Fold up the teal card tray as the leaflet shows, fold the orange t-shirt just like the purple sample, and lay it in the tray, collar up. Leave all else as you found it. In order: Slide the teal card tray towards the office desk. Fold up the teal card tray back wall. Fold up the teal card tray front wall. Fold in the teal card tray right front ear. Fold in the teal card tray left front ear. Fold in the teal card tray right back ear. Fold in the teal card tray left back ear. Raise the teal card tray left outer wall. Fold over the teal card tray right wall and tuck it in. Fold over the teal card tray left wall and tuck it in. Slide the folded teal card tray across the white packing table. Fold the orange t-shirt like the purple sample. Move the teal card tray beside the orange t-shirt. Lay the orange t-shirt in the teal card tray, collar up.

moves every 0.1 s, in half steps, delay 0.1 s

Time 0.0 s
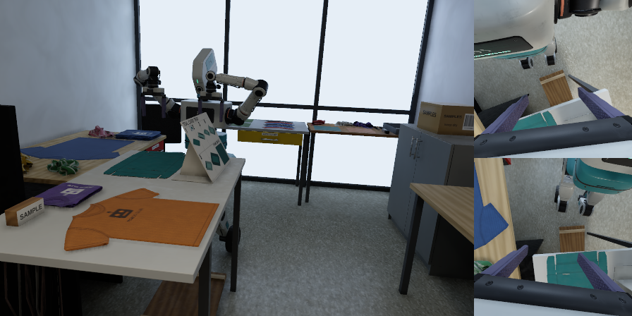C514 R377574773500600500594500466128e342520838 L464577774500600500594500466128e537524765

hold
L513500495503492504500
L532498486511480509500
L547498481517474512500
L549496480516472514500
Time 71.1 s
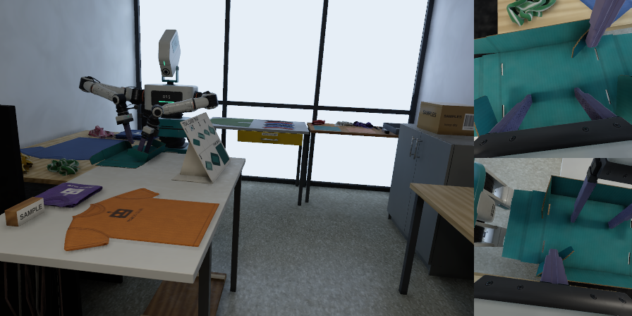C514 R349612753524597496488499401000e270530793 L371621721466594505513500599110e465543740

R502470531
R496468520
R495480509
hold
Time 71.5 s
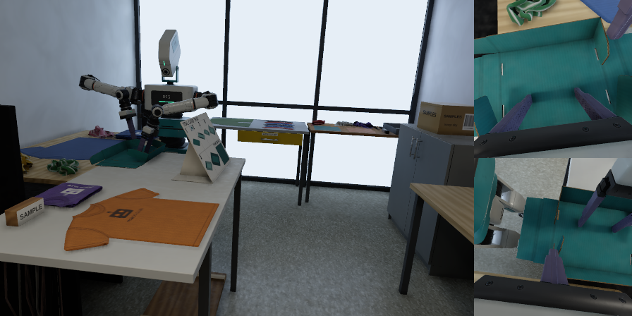C514 R350606760524597496487499401000e268528797 L371621721466594505513500599110e465543740

hold
hold
hold
hold
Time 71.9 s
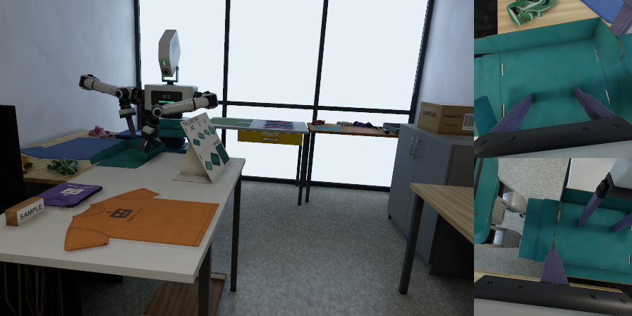C514 R350605760524597496488499401000e268528798 L371621721466594505513500599110e465543740

hold
R477486473
R458472449498500500500
R451474436496500502500
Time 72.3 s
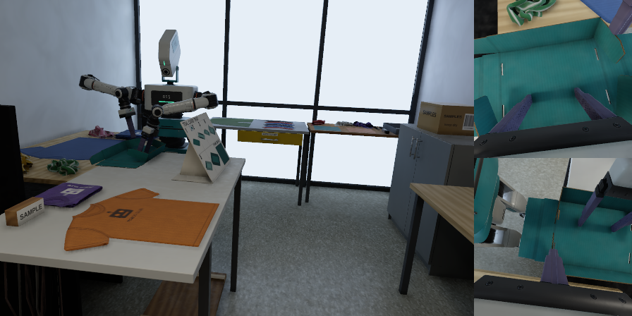C514 R348603758524597496488499401000e267528798 L371621721465594505513500599110e465543740

R452486430494500501500e500498504
R453498426494500501500
R453502420492500501500
R458506418492500503500
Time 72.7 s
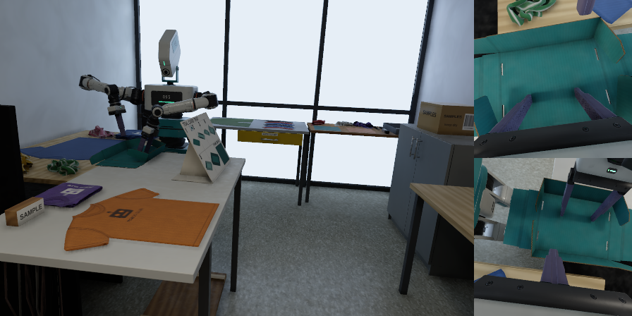C514 R337600743524597493488496401000e267528799 L371621721466594505513500599110e465544740

R462508417492502503500
R466508415492502503500
R468508414492500503500e520498466
R472510412494500503500e527496459
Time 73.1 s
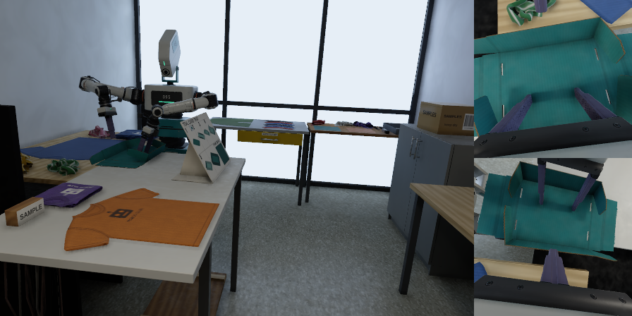C514 R329601725522597487487490401000e269530794 L371621721466594505513500599110e465543740

R474512412494500503500
R474512412494502503500
R475512410492502503500
R478516413492500503500
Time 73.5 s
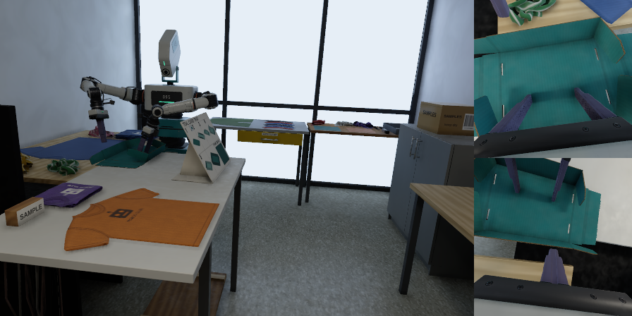C514 R323603706520596483488485402000e276531784 L371621721466594505513500599110e465543740

R480522417494500503500
R483536425494500501500
R487550438494502501500
R489566454
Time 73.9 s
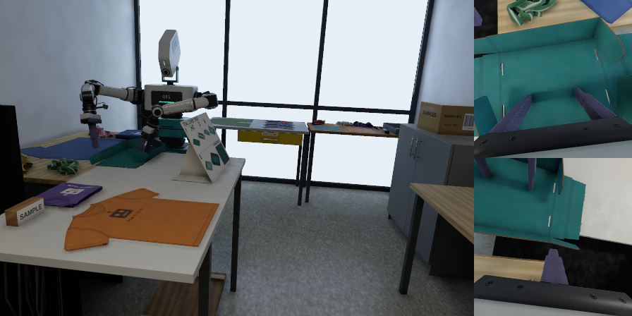C514 R319608688519596479488481403000e284536774 L371621721466594505513500599110e465543740

R496568465
R516542472
R534506472
R539492477
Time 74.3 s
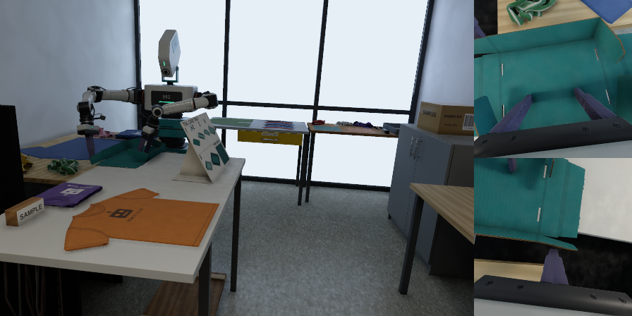C514 R319620680519596477487480403000e291543768 L371621721466594505513500599110e465543740

R536492484498500500500e524488485
R535494490
R537492494500500498500
R536492498
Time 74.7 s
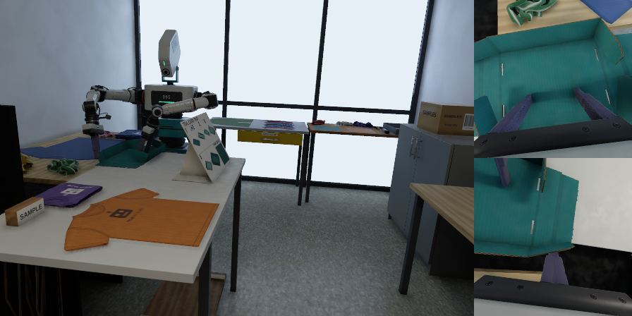C514 R328618677519595477487479403000e296542764 L371621721466594505513500599110e465544740

R538492505502500496500
R535494514504498497500
R534494520506498497500
R531494526506500497500
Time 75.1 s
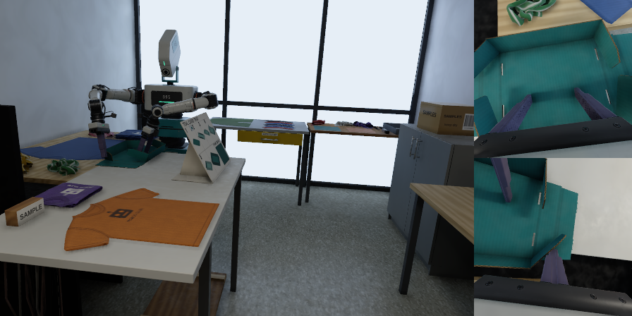C514 R336616678520595478488481403000e298540763 L371621721466594505513500599110e465543740

R528496532506500497500
R520498535508500497500
R515500538508500497500
R512500536508500499500
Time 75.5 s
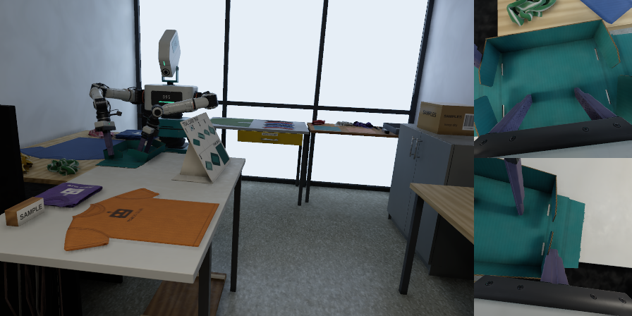C514 R342614685522596483487486402000e297538765 L371621721466594505513500599110e465544740

R504502533508500499500
R500504534508500499500
R496506536508500499500
R490506535508500499500
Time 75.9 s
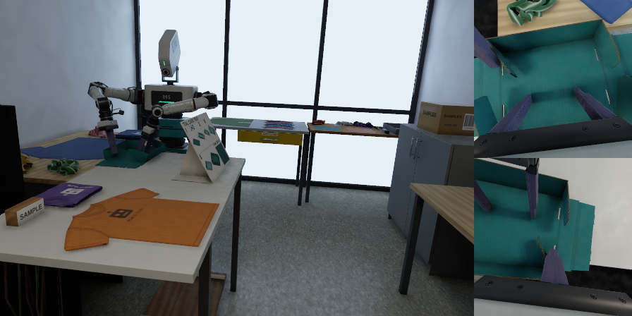C514 R343614693523597488487491401000e293537767 L371621721466594505513500599110e465544740

R484508534506498499500
R476510531504500498500
R472510529
R475508521
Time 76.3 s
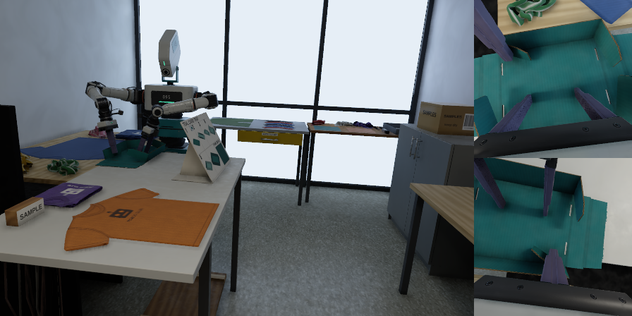C514 R340615701524597492487495401000e288537771 L371621721465594505513500599110e465544740

R480506512
R487506505
R498502498502500500500
R514496488
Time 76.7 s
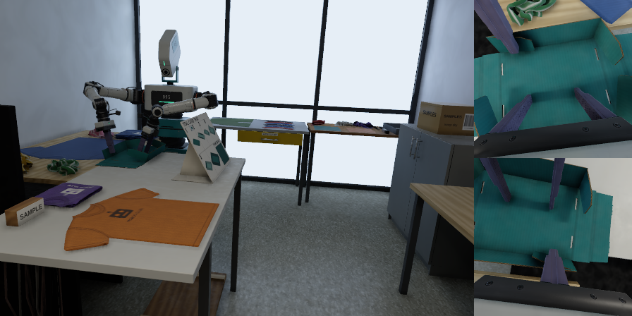C514 R336616705524597492487495401000e284537774 L371621721466594505513500599110e465544740

R527486473 L500518500
R529480459e542490469
R524476451
R512476449
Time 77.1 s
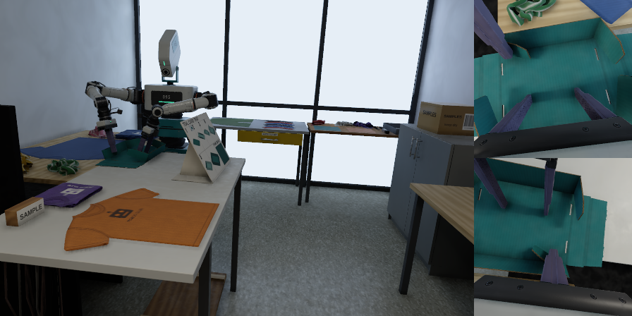C514 R340613700524597493487496401000e290536769 L371621721465594505513500599110e465543740

R502476454
R492472467
R490468481
R491478489
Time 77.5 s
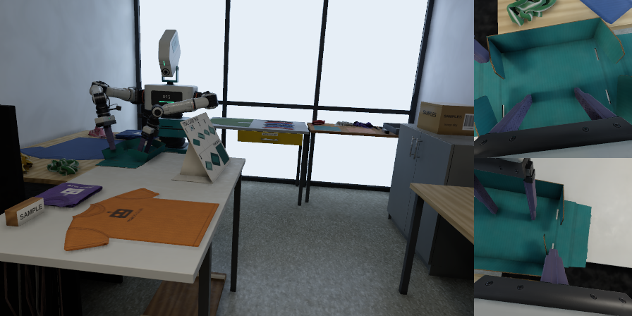C514 R342607690524597493487496401000e298535764 L371621721465594505513500599110e465543740

hold
hold
hold
hold
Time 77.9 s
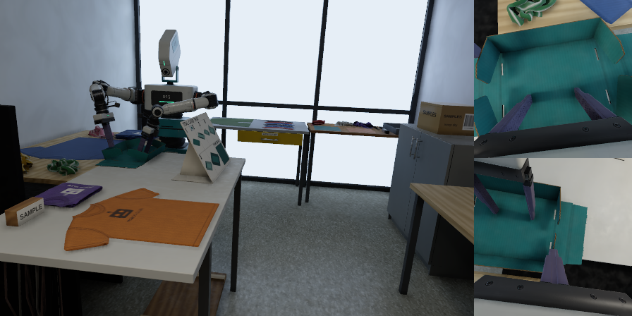C514 R341604689524597493487496401000e299534764 L371621721465594505513500599110e465543740

hold
R498504498
hold
R498504498
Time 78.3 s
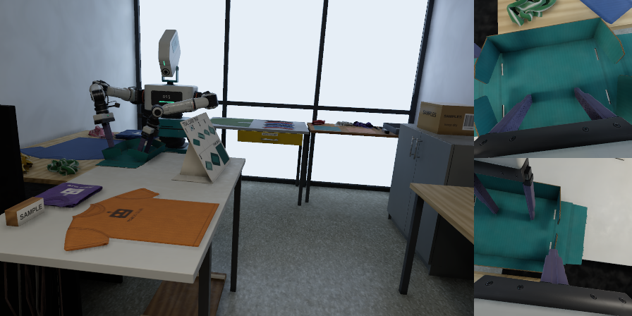C514 R341604689524597493487496401000e299534764 L371621721465594505513500599110e465543740

hold
hold
R483500490501504488500
R466500482501510476500
R458504481498514469500
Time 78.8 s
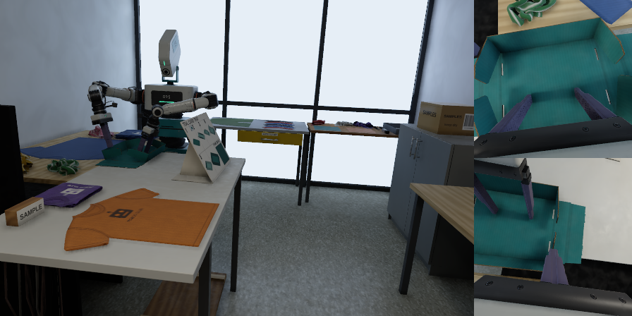C514 R338604688529595493485497401000e298536764 L371621721465594505513500599110e465543740

R460508483495514471500
R460514485495514471500
R459518487493514471500
R459522489491514471500
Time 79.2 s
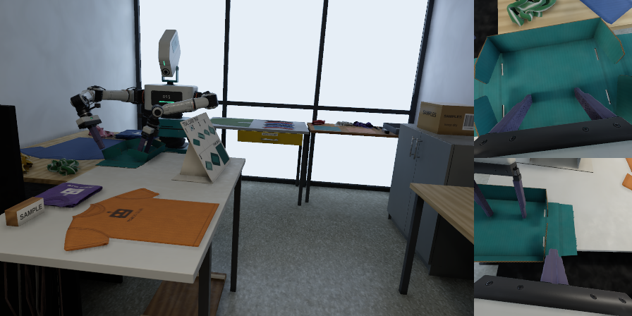C514 R329606685549586486474499404000e290543768 L371621721465594505513500599110e465543740

R461522489491514473500
R467526490491512475500
R475532493493512477500
R484540496492510479500
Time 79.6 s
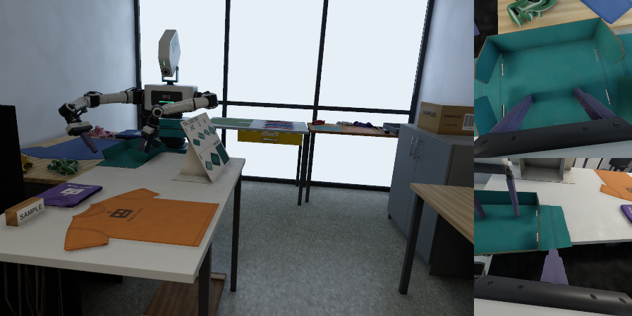C514 R321611683563573475464499407000e283552774 L371621721465594505513500599110e465543740

R493544495492508483500
R500548496494508485500
R504550498495508487500
R506552501495508487500
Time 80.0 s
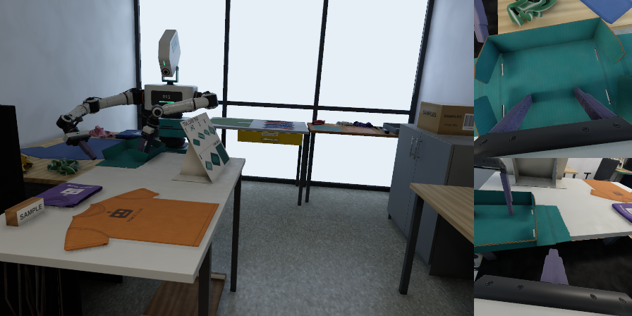C514 R320621682570563467458499409000e280561777 L371621721465594505513500599110e465543740

R510548499494506487500
R521534492
R536518484500502498500
R540508483
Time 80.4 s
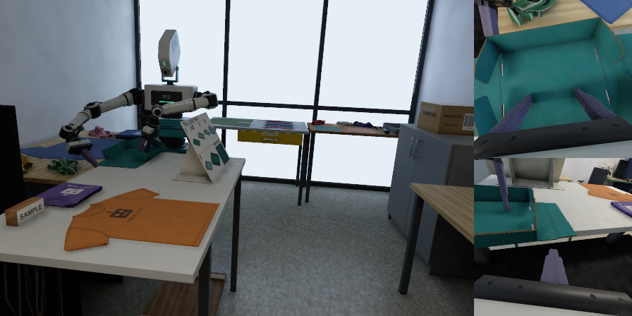C514 R324629682573557462454499411000e281569779 L371621721465594505513500599110e465543740

R536508488500500500500
R519506492
hold
hold
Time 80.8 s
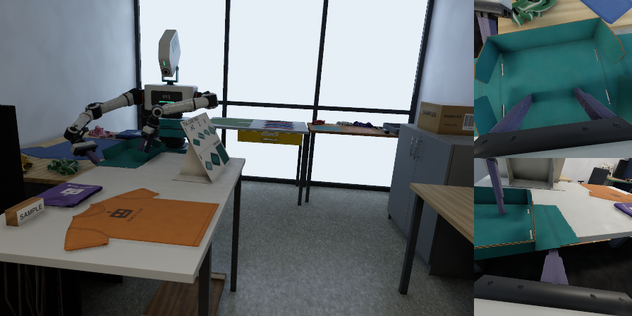C514 R330630680573557462454500411000e284570777 L371621721465594505513500599110e465543740

hold
R498496498e498492496
R498490498e497488496
R498488496
R499490492
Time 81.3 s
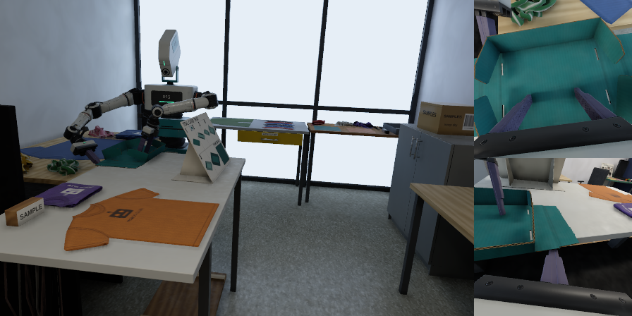C514 R330629679573557462454500411000e283569777 L371621721465594505513500599110e465543740

R499490492
R501486492
R503484492
R505480493
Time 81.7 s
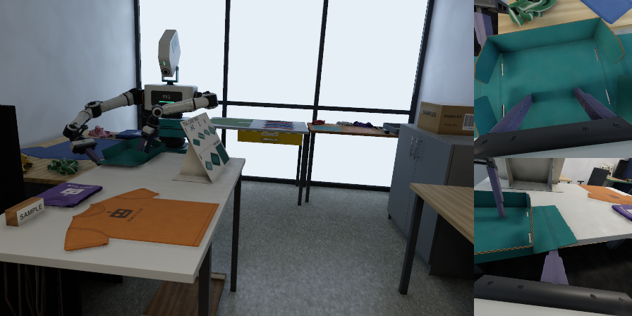C514 R330626678573557462454500411000e284567776 L371621721465594504513500599110e465543740

R507478493502500502500
R507480493503500504500
R507480491505496509500
R509480491506492513500
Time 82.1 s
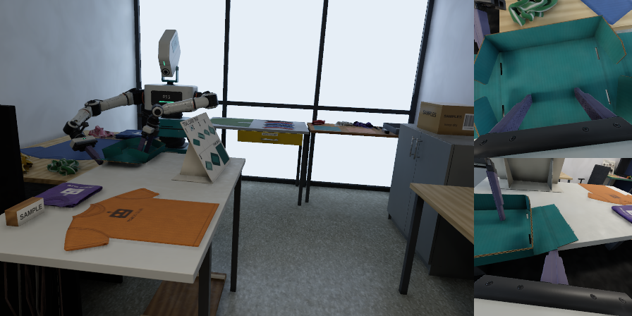C514 R330623678571560463454500411000e284565775 L371621720465594504512500599110e465543740

R511476493506490515500
R512474499506486513500
R513472510506484513500
R514472516506484515500
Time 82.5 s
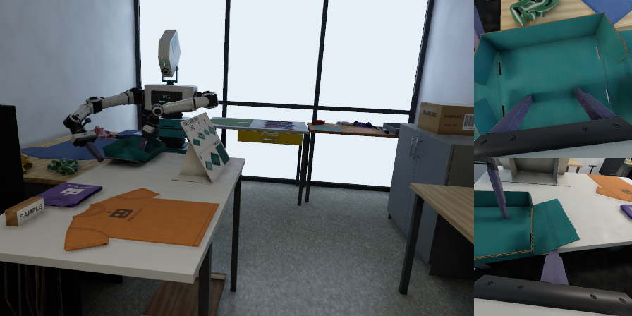C514 R331620677566570472461499408000e288559770 L371620720466594504511500599110e465543740

R517474522506484513500
R519478526505484513500
R518484530505484513500
R518486530505484511500
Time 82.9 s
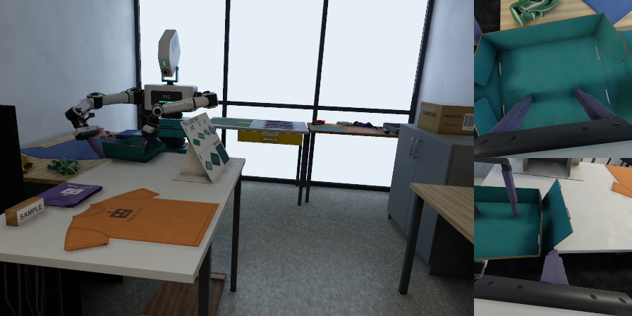C514 R332616682559578481472499404000e289552769 L371620720466594504511500599110e465543740

R516490520
hold
R502502502
hold
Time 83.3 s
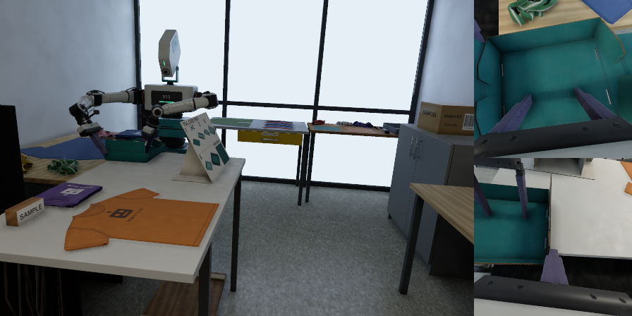C514 R334613686556582486478499402000e288550769 L371621721465594504512500599110e465543740

R502504498
R502508480499506490500
R503516462496514481500
R497528459495520477500
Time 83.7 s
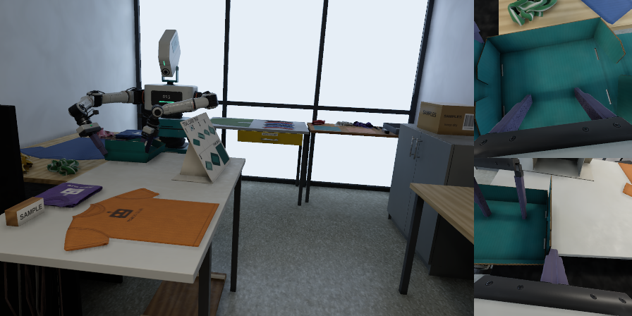C514 R334614684558580485476499403000e290551768 L371621721465594504512500599110e465543740

R494534465493522477500
R491534479491522477500
R489530493491522477500
R488524501490514481500
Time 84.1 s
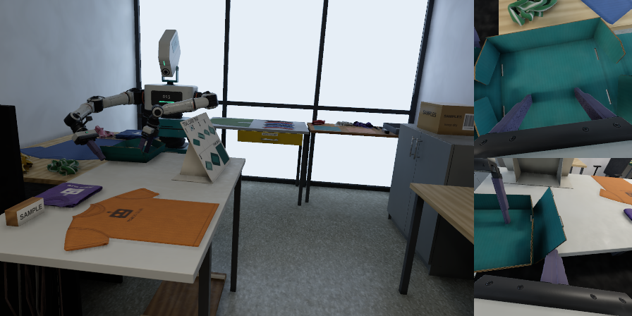C514 R333619677568568471462500408000e289560770 L371621721465594504512500599110e465543740

R487520505494506485500
R465510510497502490500
R441504523498500496500
R441500539498496500500
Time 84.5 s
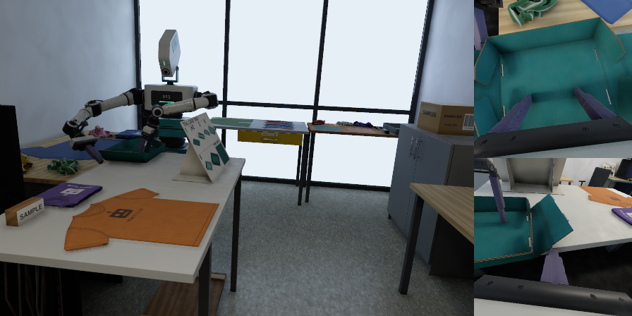C514 R329622678573558464455500411000e284566775 L371621721465594504512500599110e465543740

R455502553500494500500
R472502565500492500500e451484552
R487502577500492500500e448486560
R496504584502490498500e456492565
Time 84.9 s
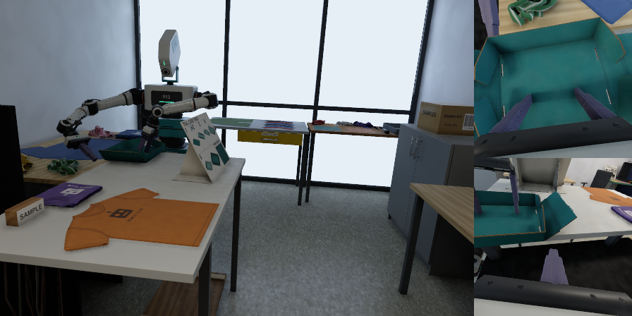C514 R319622689574557466459499409000e274564785 L371621721465594504512500599110e465544740

R503504587502488498500e462492564
R507506588500488500500e464486562
R509506588500488500500e468486561
R509504588502488498500
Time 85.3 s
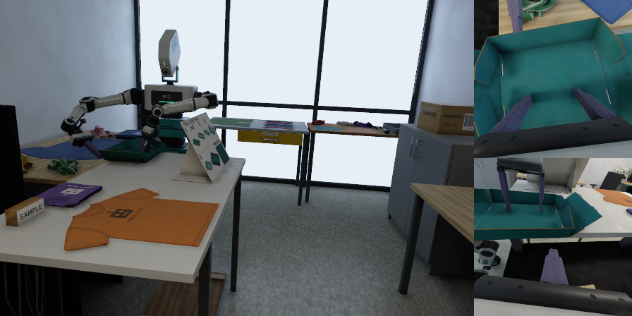C514 R319623709577557471465499406000e265562800 L371621721465594504512500599110e465544740

R510506586502488498500
R512506586500488500500
R511504588500488500500
R509504588502486500500
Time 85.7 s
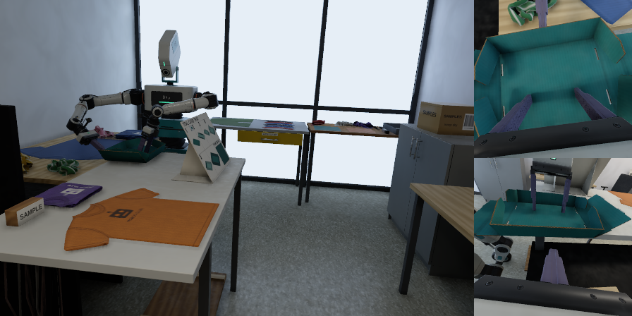C514 R321624728579557477473499404000e259559814 L371621721465594504512500599110e465544740

R510506586502486498500
R511506588502488498500
R514506586500490500500
R518510583500490500500
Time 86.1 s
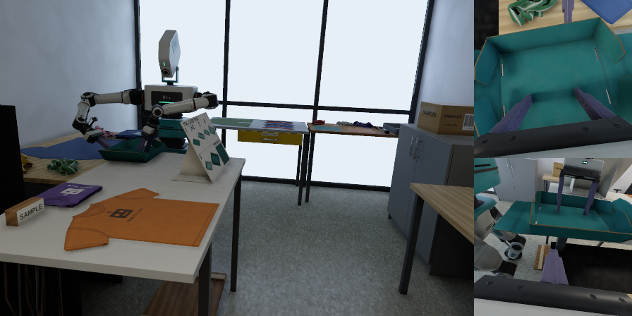C514 R324624748581557485482499402000e257556826 L371621721465594504512500599110e465544740

R523512579502492500500
R531516574502494500500
R538518567
R543514542
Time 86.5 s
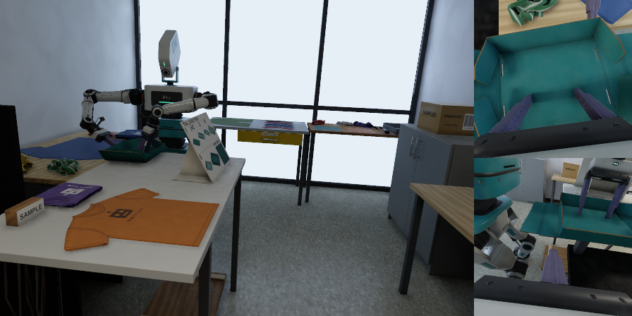C514 R329627766581558489488499401000e257552837 L371621721465594504512500599110e465544740

R545510514
R544508501
R536506498
R520504498
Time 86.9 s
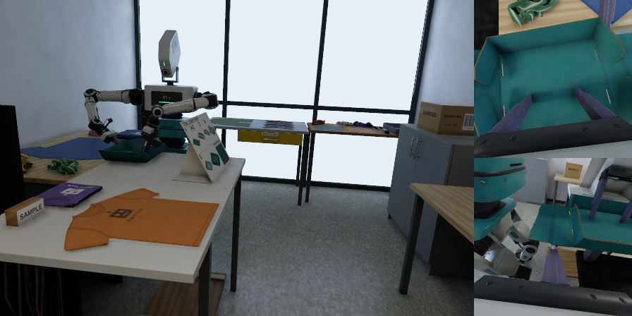C514 R339629772581558490488499401000e257552838 L371621721465594504512500599110e465544740

R506502499
R500500498500500498500
hold
hold
